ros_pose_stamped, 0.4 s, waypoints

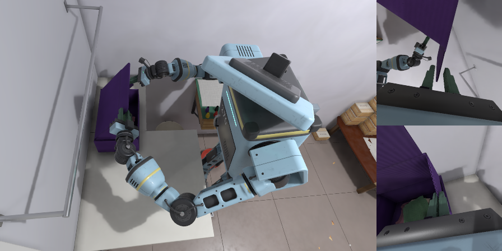R 518 -424 201, 87 -3 -50, -6 -100 -4, 2. L 520 -117 324, 6 -100 -7, 77 0 63, 22. Base. Camera 419 498 1139, -18 -54 -82, -98 12 13
right_pose: {position: {x: 0.5176, y: -0.4241, z: 0.2014}, orientation: {x: -0.864, y: 0.035, z: -0.502, w: 0.005}}
right_gripper: {position: 0.0023}
left_pose: {position: {x: 0.5203, y: -0.1175, z: 0.3242}, orientation: {x: 0.653, y: 0.332, z: -0.272, w: 0.624}}
left_gripper: {position: 0.0224}
base: {forward: 0.0000, left: 0.0000, turn_left: 0.000}

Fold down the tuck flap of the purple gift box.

right_pose: {position: {x: 0.5179, y: -0.4241, z: 0.2012}, orientation: {x: -0.864, y: 0.036, z: -0.503, w: 0.005}}
right_gripper: {position: 0.0041}
left_pose: {position: {x: 0.5203, y: -0.1220, z: 0.3240}, orientation: {x: 0.653, y: 0.332, z: -0.272, w: 0.624}}
base: {forward: 0.0001, left: -0.0001, turn_left: 0.000}
